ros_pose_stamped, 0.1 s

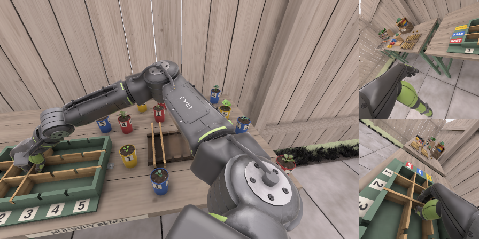R 606 -98 855, 13 12 -98, 86 48 17, 3, tips 15 43 123, 21 58 126, 0 64 127, -10 40 66, -22 39 60. L 451 329 1038, 1 -1 -100, -100 -9 -1, 96, tips 15 12 123, 21 -106 124, 4 -106 125, -13 -107 122, -28 -104 102. Base. Head -59 38. Camera 66 -73 1287, 41 -68 -61, -85 -52 0
right_pose: {position: {x: 0.6058, y: -0.0979, z: 0.8545}, orientation: {x: 0.505, y: 0.859, z: 0.083, w: 0.026}}
right_gripper: {position: 0.0030}
right_thumb: {thumb_x: 0.0153, thumb_y: 0.0430, thumb_z: 0.1230}
right_index: {index_x: 0.0211, index_y: 0.0583, index_z: 0.1260}
right_middle: {middle_x: 0.0003, middle_y: 0.0636, middle_z: 0.1271}
right_ring: {ring_x: -0.0099, ring_y: 0.0400, ring_z: 0.0663}
right_little: {little_x: -0.0215, little_y: 0.0392, little_z: 0.0598}
left_pose: {position: {x: 0.4514, y: 0.3286, z: 1.0378}, orientation: {x: 0.738, y: -0.675, z: 0.005, w: 0.001}}
left_gripper: {position: 0.0960}
left_thumb: {thumb_x: 0.0151, thumb_y: 0.0120, thumb_z: 0.1231}
left_index: {index_x: 0.0211, index_y: -0.1057, index_z: 0.1242}
left_middle: {middle_x: 0.0040, middle_y: -0.1062, middle_z: 0.1253}
left_ring: {ring_x: -0.0125, ring_y: -0.1069, ring_z: 0.1215}
left_little: {little_x: -0.0281, little_y: -0.1044, little_z: 0.1022}
base: {forward: 0.0000, left: 0.0000, turn_left: 0.000}
head: {pan: -1.025, tilt: 0.659}

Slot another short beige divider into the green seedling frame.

right_pose: {position: {x: 0.6064, y: -0.0977, z: 0.8519}, orientation: {x: 0.505, y: 0.859, z: 0.082, w: 0.025}}
right_gripper: {position: 0.0035}
right_thumb: {thumb_x: 0.0153, thumb_y: 0.0424, thumb_z: 0.1230}
right_index: {index_x: 0.0211, index_y: 0.0598, index_z: 0.1260}
right_middle: {middle_x: 0.0003, middle_y: 0.0651, middle_z: 0.1272}
right_ring: {ring_x: -0.0097, ring_y: 0.0401, ring_z: 0.0667}
right_little: {little_x: -0.0204, little_y: 0.0392, little_z: 0.0598}
left_pose: {position: {x: 0.4516, y: 0.3287, z: 1.0377}, orientation: {x: 0.738, y: -0.675, z: 0.005, w: 0.001}}
base: {forward: 0.0002, left: 0.0001, turn_left: 0.000}
